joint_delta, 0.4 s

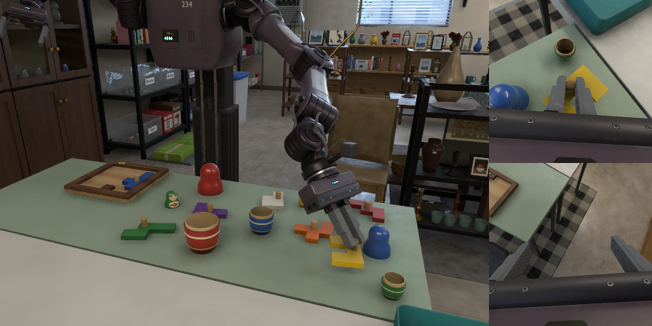R joints 76 141 -62 121 -56 40 -125, 303 -509 391, 64 22 -73, 54 -81 23, 110. L joints 36 51 -33 54 -25 -47 -86, 617 634 72, 40 57 -72, 82 -57 -1, 13. Torso joints 770. Base. Camera 1236 663 446, -87 -34 -36, -37 93 0

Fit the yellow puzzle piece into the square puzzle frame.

R500501500500500501499500 L465543547617419461547487 B500500500
